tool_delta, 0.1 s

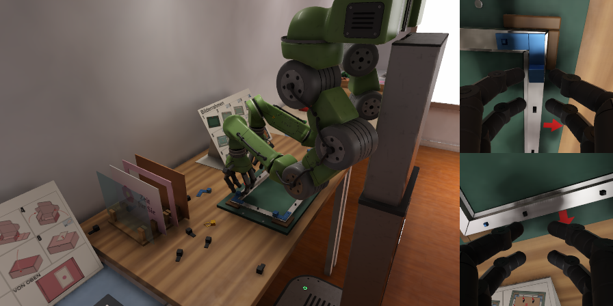R 78 591 1071, -5 100 6, -76 1 -64, 24, tips 18 -20 147, 18 20 147, -18 20 147, -18 -20 146. L 20 620 952, 6 100 5, -83 2 56, 24, tips 19 20 146, 18 -20 147, -18 -19 146, -18 18 146. Base. Camera 668, -2 44 90, 100 3 0

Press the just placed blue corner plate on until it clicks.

R500500500500500500499t500500500i500500500m500499500r500500500 L499491489499500500499t500499500i500501500m500500500r500501500 B500500500
